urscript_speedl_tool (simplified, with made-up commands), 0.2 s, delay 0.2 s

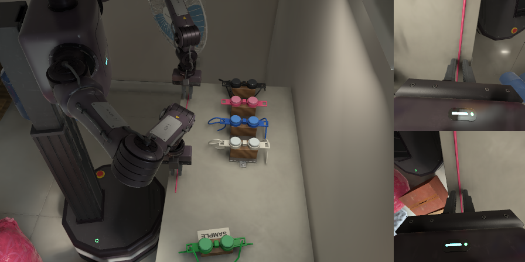R -77 1030 703, 1 100 0, 100 -1 -4, 14. L -45 1030 1085, 0 100 0, -99 0 11, 14. Base. Camera 1057, 0 76 65, 100 1 0

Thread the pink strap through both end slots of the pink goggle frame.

right: speedl(in_tool([0.055, 0.006, 0.023, 0.00, 0.00, 0.00]), a=5)
right: rq_move(222)
left: speedl(in_tool([0.052, -0.002, 0.026, 0.00, 0.00, 0.00]), a=5)
left: rq_move(223)
set_base([0.000, 0.000, 0.00])
